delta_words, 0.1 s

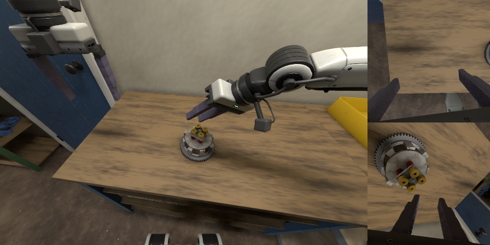R 41 288 307, -55 76 34, -84 -48 -27, 40. L -269 204 312, 0 100 0, 100 0 0, 128. Base. Head 0 46. Camera 456, 0 72 70, 100 0 0

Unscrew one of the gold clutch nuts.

R right 1 down 4 away 3 tipnear 15 cw 17 tipleft 2 close 12 L right 0 B500500500 E500499
